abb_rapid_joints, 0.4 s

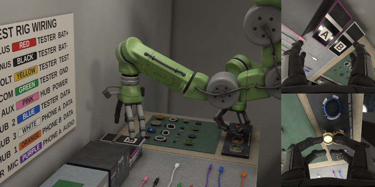R joints -39 -51 61 100 131 137 -18, 260 -30 846, 1 7 -100, -99 -12 -2, 22, tips 18 -19 131, 18 19 131, -18 12 128, -18 -13 129. L joints 24 -24 86 53 117 152 -116, 434 357 932, 1 0 -100, 88 -48 1, 126, tips 18 74 147, 18 -74 147, -18 -74 147, -18 74 147. Torso joints 704. Base. Camera -363 1279 1412, 61 -74 -29, -77 -64 2
T_ROB_R: MoveAbsJ [-39.2,-51.0,60.8,100.2,131.5,136.7,-18.1], vmax, fine, tool0;
T_ROB_R: g_MoveTo 21.6;
T_ROB_R: Set_thumb [18.4,-18.7,130.9];
T_ROB_R: Set_index [18.4,18.9,130.8];
T_ROB_R: Set_middle [-18.4,11.8,128.4];
T_ROB_R: Set_ring [-18.4,-12.7,129.1];
T_ROB_L: MoveAbsJ [24.0,-24.3,85.9,53.0,116.6,152.1,-116.1], vmax, fine, tool0;
T_ROB_L: g_MoveTo 126.1;
T_ROB_L: Set_thumb [18.4,74.0,146.6];
T_ROB_L: Set_index [18.4,-74.1,146.5];
T_ROB_L: Set_middle [-18.4,-74.1,146.5];
T_ROB_L: Set_ring [-18.4,74.1,146.5];
Set_torso [703.7];
Set_base [0.0,0.0,0.0];

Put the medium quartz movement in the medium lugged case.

T_ROB_R: MoveAbsJ [-42.7,-52.0,52.5,108.4,139.0,130.6,-6.3], vmax, fine, tool0;
T_ROB_R: g_MoveTo 7.1;
T_ROB_R: Set_thumb [18.4,-14.9,129.2];
T_ROB_R: Set_index [18.4,13.1,128.3];
T_ROB_R: Set_middle [-18.4,12.0,128.4];
T_ROB_R: Set_ring [-18.4,-13.0,129.2];
T_ROB_L: MoveAbsJ [24.0,-24.3,85.8,53.0,116.6,152.0,-116.1], vmax, fine, tool0;
